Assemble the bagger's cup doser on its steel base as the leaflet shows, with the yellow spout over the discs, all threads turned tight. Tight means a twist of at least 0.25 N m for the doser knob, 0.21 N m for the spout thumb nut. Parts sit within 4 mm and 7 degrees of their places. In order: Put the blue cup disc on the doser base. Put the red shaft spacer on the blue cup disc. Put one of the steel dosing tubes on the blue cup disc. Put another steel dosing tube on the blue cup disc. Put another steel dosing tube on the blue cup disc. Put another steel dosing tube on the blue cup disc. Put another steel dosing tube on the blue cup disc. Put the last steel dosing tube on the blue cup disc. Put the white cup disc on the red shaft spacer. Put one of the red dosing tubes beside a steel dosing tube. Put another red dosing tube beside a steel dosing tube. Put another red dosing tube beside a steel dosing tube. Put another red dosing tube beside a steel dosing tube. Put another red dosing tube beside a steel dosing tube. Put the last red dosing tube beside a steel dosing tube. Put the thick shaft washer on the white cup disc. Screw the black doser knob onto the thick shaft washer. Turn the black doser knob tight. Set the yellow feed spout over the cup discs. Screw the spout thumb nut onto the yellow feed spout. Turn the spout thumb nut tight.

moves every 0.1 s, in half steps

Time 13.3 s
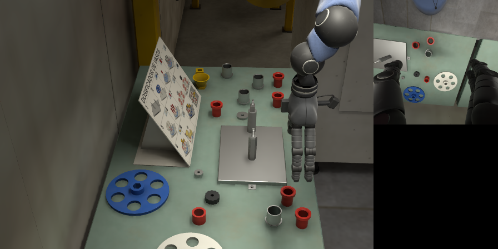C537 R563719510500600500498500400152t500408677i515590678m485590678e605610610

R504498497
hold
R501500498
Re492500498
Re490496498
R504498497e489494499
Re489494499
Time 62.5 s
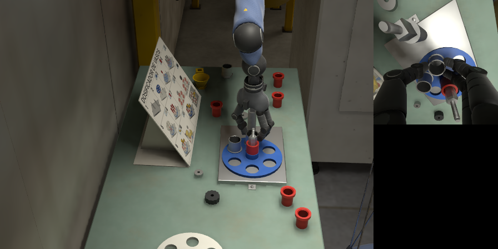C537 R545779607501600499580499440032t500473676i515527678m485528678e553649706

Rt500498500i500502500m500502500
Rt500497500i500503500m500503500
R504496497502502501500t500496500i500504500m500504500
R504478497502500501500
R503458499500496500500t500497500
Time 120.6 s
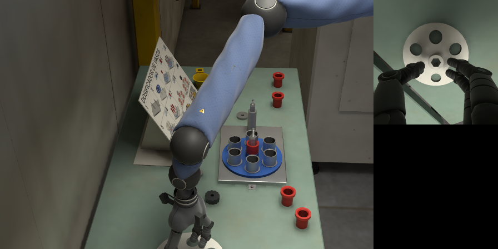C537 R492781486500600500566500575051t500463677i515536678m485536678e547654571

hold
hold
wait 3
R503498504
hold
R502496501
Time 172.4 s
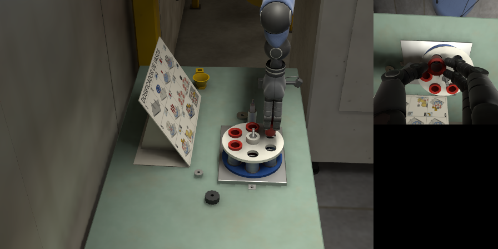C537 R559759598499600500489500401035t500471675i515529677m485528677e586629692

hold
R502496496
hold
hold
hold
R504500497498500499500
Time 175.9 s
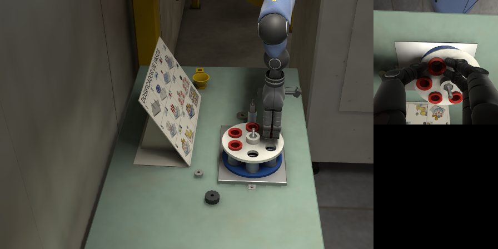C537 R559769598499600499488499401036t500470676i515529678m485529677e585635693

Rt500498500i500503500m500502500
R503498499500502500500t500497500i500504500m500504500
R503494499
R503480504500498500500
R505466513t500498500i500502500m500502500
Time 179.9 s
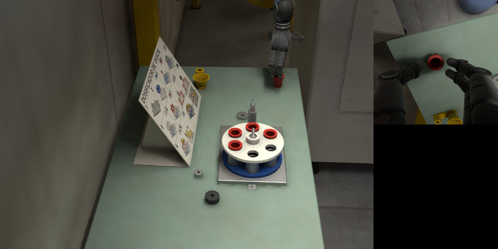C537 R581777707500600500463500407050t500463677i515535678m485535678e677646735

R500522500
R503518499e495516497
R501514498
R504508497
R501500498
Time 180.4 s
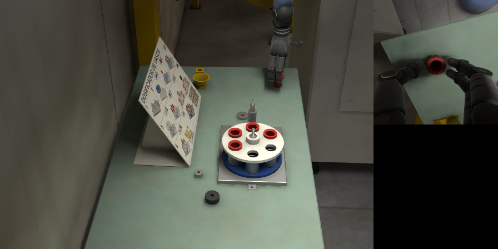C537 R581783707500600499463500407053t500462677i515537678m485537678e675648735

hold
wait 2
Rt500509500i500492500m500492500
Rt500503499i500498500m500499500
Rt500511497i500492498m500492498
Rt500505500i500495500m500496500
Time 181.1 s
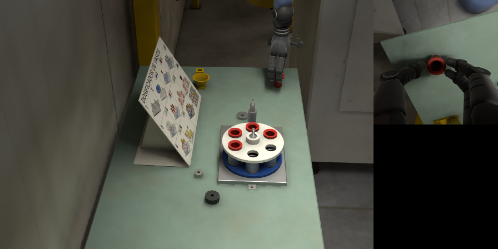C537 R581783707500600500463500407043t500467676i515532678m485533677e675648735

R502498496t500503501i500496501
Rt500499501i500500501m500501501
Rt500510497i500493498m500494499
Rt500521492i500485495m500486496
Rt500525490i500481494m500481494
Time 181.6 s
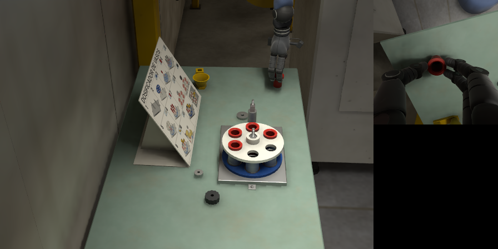C537 R581783707500600500463500407036t500471676i515530678m485529678e675648735

hold
R501486494t500525491i500479493m500480494
R500470487t500524491
R496456467502502501500
R490452436502504501500
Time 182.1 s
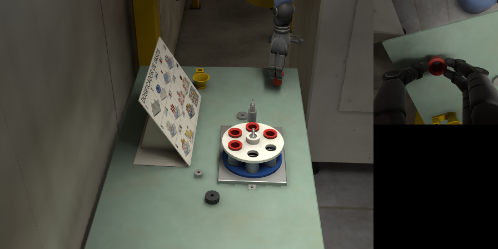C537 R581778704500600500463500407034t500472675i515529678m485529677e676647735

R485456414501506498500
R482460401499508497500
R481464398498510499500e443486491
R484468397500508500500e436482490
R484468397500508500500e433484488
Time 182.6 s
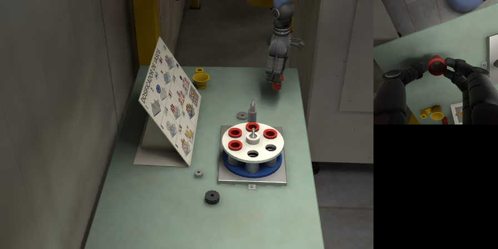C537 R576768678499600501456500410034t500472675i515529678m485529677e661644733

R483470395498508499500e424490482
R483472395498508499500e420488478
R482474397498508499500
R483472395498508499500
R483476395498508499500
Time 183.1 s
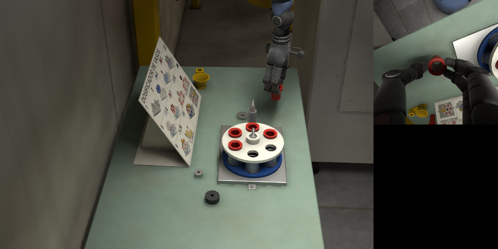C537 R571761650500600501449500414034t500472675i515529678m485529677e638640726

R481476394500508500500e406484460
R483478395500508500500e408486457
R484480393500508500500e408482452
R484482393498508499500e405464440
R481482394498508499500e408460437
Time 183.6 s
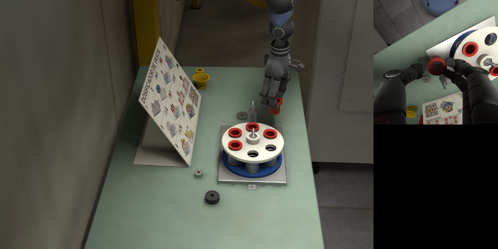C537 R566756621500600501442501418034t500472675i515529678m485529677e609633712

R483484395500510500500e411478431
R484486393499510502500e416492430
R482490392497508501500e422498430
R484496397498506499500e427504430
R485502405500506500500e431510430
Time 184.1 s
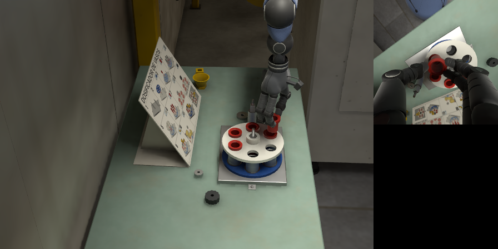C537 R560753593500600501436500423034t500472675i515529678m485529677e583629690

R489510424500506500500e448514442
R493516450
R498518475
R502516492
R501512498
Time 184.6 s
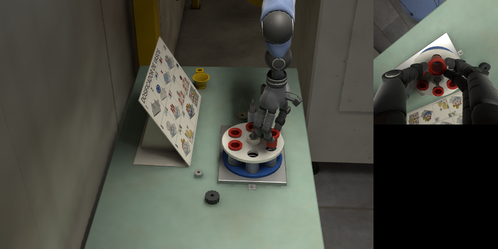C537 R558758581500600501434501425034t500472675i515529678m485529677e574633679

R501506498
hold
hold
hold
hold
Rt500523492
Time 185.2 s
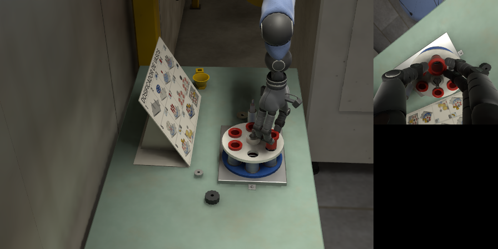C537 R558759581500600501434500425034t500472675i515529678m485529677e574634679

hold
R501500498
hold
hold
hold
R504498497499500502500t500522492i500481494m500482494
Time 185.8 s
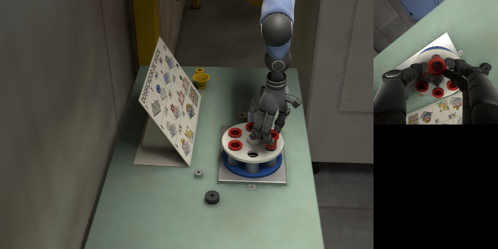C537 R558760581500600500434500425034t500472676i515529677m485528677e574634679

R504498500496500503500
R504502500
R503506499499500502500
R502508496
R502506496
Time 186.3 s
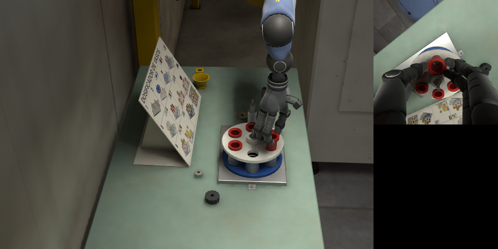C537 R558761581498600499434498425034t500472676i515529677m485529677e575636681

R501506498
R501506498
R501508498
R501508498
R501508498
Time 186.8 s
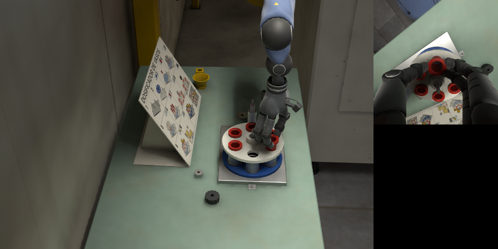C537 R558764581498600499434498425034t500472676i515529677m485529677e575638681

R504506497
R504506497
R504508497
R503508499
R501508498e501500503
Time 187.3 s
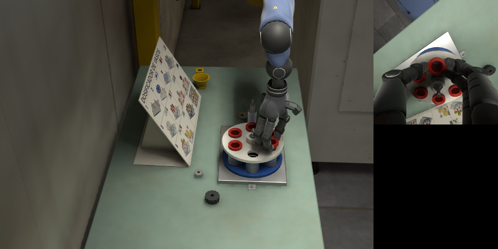C537 R558767581498600499434498425034t500472676i515529677m485529677e575640681

R501506498e503504504
R502506496e504510506
R504506497e504510506
R501502498
hold
